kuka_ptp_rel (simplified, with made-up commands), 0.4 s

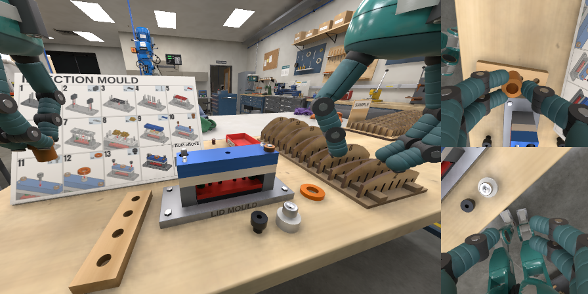R joints 88 58 -62 120 -82 95 8, 367 -128 1020, 1 1 -100, -29 -96 -1, 30, tips 0 -24 145, 12 23 147, -12 23 147. L joints 95 85 -76 128 -75 85 87, 344 253 1029, 0 0 -100, 92 40 0, 11, tips 0 15 145, 12 -13 146, -12 -14 146. Torso joints 485. Base. Head 7 22. Camera 200 11 1080, 92 11 -37, 12 -99 0

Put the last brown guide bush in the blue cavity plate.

R: PTP_REL {A1 0.11, A2 -0.15, A3 -0.03, A4 0.04, A5 0.01, A6 0.06, A7 0.21}
R: GRIP(29.8)
L: PTP_REL {A1 -0.07, A2 0.24, A3 0.02, A4 0.11, A5 0.01, A6 -0.08, A7 -0.14}
L: GRIP(0.0)
L: SET_index({index_x 0.0, index_y -1.1, index_z 0.1})
SET_base({forward 24.7, left -32.8, turn_left 2.58})
